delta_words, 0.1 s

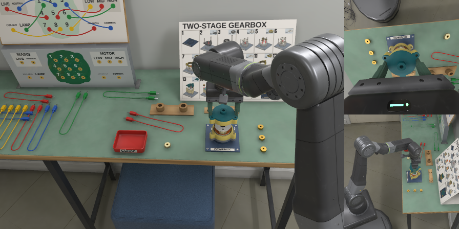R 109 741 714, 0 100 0, -100 0 9, 71. Base. Camera 861, -6 71 70, 100 8 0

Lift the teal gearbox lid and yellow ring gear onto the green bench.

R right 6 near 2 close 10 B500500500
